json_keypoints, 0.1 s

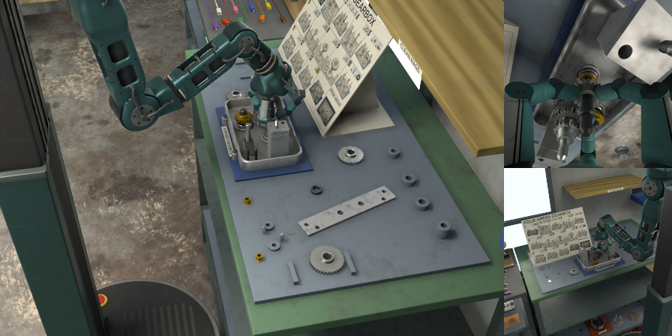R 431 95 944, 0 1 -100, -100 -4 0, 22, tips 0 -20 136, 16 9 136, -17 10 136. Base. Camera 151 -1169 1941, 14 73 -66, 98 -19 -1
{"arm": {"points": [430.9, 93.9, 1064.5, 452.1, 95.8, 944.5, 410.1, 94.3, 944.4], "thumb": [0.0, -19.9, 135.5], "index": [16.3, 9.4, 135.8], "middle": [-16.6, 9.6, 135.7]}, "base": [0.0, 0.0, 0.000]}

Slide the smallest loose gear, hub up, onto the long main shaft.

{"arm": {"points": [431.0, 93.9, 1063.8, 444.8, 95.5, 943.9, 417.5, 94.6, 943.8], "thumb": [0.0, -18.9, 135.1], "index": [14.3, 7.9, 134.7], "middle": [-14.6, 8.1, 134.7]}, "base": [0.0, 0.0, -0.001]}
